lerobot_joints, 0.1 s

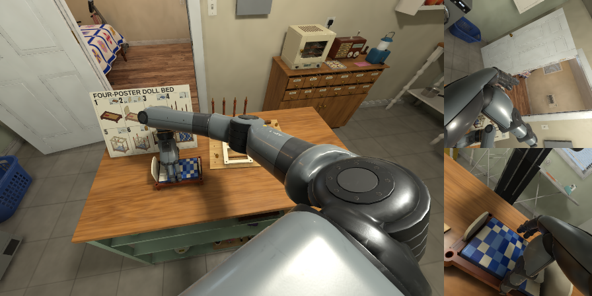R joints 60 24 -57 56 97 -101 -116, 553 -98 62, -2 0 -100, -91 41 1, 96, tips 16 -11 122, 29 106 123, 6 106 125, -13 42 57. L joints -35 98 84 137 -103 52 -14, 431 153 630, 67 -73 13, -71 -59 38, 96, tips 17 13 122, 29 -106 123, 6 -107 125, -18 -107 121. Torso joints 749. Base. Head -33 50. Camera 115 -41 660, 54 -35 -76, -54 -84 0
{"right_j1.pos": 60.3, "right_j2.pos": 24.4, "right_j3.pos": -57.3, "right_j4.pos": 55.7, "right_j5.pos": 96.7, "right_j6.pos": -101.2, "right_j7.pos": -116.1, "right_grip.pos": 100, "right_thumb_x.pos": 16.1, "right_thumb_y.pos": -11.5, "right_thumb_z.pos": 122.3, "right_index_x.pos": 29.1, "right_index_y.pos": 106.0, "right_index_z.pos": 123.2, "right_middle_x.pos": 5.6, "right_middle_y.pos": 105.9, "right_middle_z.pos": 124.7, "right_ring_x.pos": -13.5, "right_ring_y.pos": 42.3, "right_ring_z.pos": 56.9, "left_j1.pos": -34.9, "left_j2.pos": 98.1, "left_j3.pos": 83.7, "left_j4.pos": 137.2, "left_j5.pos": -103.0, "left_j6.pos": 52.1, "left_j7.pos": -13.9, "left_grip.pos": 100, "left_thumb_x.pos": 16.8, "left_thumb_y.pos": 12.6, "left_thumb_z.pos": 122.0, "left_index_x.pos": 29.1, "left_index_y.pos": -106.0, "left_index_z.pos": 123.5, "left_middle_x.pos": 5.6, "left_middle_y.pos": -106.9, "left_middle_z.pos": 124.6, "left_ring_x.pos": -18.0, "left_ring_y.pos": -107.0, "left_ring_z.pos": 121.0, "t1.pos": 749.4, "forward.pos": 0.0, "left.pos": 0.0, "turn_left.pos": 0.0, "pan.pos": -32.8, "tilt.pos": 49.8}

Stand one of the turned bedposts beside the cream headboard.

{"right_j1.pos": 60.4, "right_j2.pos": 25.2, "right_j3.pos": -56.7, "right_j4.pos": 57.3, "right_j5.pos": 97.2, "right_j6.pos": -101.9, "right_j7.pos": -114.9, "right_grip.pos": 100, "right_thumb_x.pos": 17.1, "right_thumb_y.pos": -13.6, "right_thumb_z.pos": 121.5, "right_index_x.pos": 28.9, "right_index_y.pos": 106.2, "right_index_z.pos": 123.1, "right_middle_x.pos": 5.6, "right_middle_y.pos": 106.2, "right_middle_z.pos": 124.7, "right_ring_x.pos": -13.5, "right_ring_y.pos": 41.3, "right_ring_z.pos": 61.8, "left_j1.pos": -34.9, "left_j2.pos": 98.1, "left_j3.pos": 83.7, "left_j4.pos": 137.2, "left_j5.pos": -103.0, "left_j6.pos": 52.1, "left_j7.pos": -13.9, "left_grip.pos": 100, "left_thumb_x.pos": 16.8, "left_thumb_y.pos": 12.6, "left_thumb_z.pos": 122.0, "left_index_x.pos": 29.1, "left_index_y.pos": -106.0, "left_index_z.pos": 123.5, "left_middle_x.pos": 5.6, "left_middle_y.pos": -106.9, "left_middle_z.pos": 124.6, "left_ring_x.pos": -18.0, "left_ring_y.pos": -107.0, "left_ring_z.pos": 121.0, "t1.pos": 749.4, "forward.pos": 0.0, "left.pos": 0.0, "turn_left.pos": 0.0, "pan.pos": -32.6, "tilt.pos": 49.7}
